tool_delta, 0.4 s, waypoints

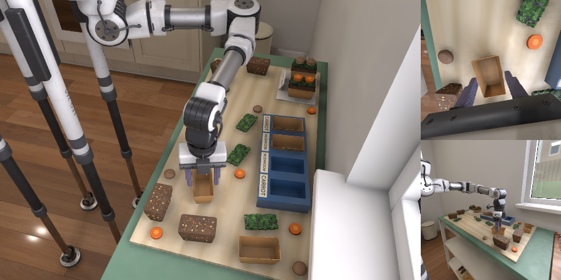R -20 684 529, 0 100 0, 100 0 7, 58. Base. Camera 1545, 0 71 70, 100 0 0

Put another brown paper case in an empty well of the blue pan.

R500500502500500500496 B500500500
